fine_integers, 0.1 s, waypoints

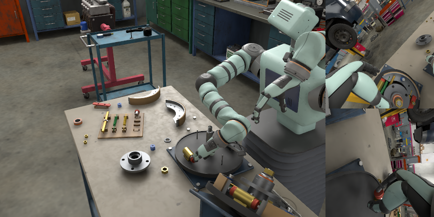R 517 55 70, 0 -49 -87, 100 0 0, 15, tips 13 17 104, 13 53 104, 5 37 62. L 444 283 378, 0 0 -100, -100 0 0, 81, tips 13 10 103, 18 -89 104, 3 -90 105. Base. Camera 983 793 814, -34 -79 -51, -91 41 -3
51717,5532,6986,19282,19388,-5113,1539,1322,1664,10448,1292,5275,10392,531,3650,6204,44360,28264,37811,-22185,22199,-25,8060,1267,1029,10332,1784,-8903,10426,347,-8952,10525,0,0,0

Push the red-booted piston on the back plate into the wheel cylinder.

51939,4375,6867,19307,19282,-5186,2216,1363,1624,10445,692,6575,10492,525,3675,6137,44412,28064,37852,-22230,22206,10,8060,1266,1029,10332,1784,-8903,10426,347,-8952,10525,12,6,-7
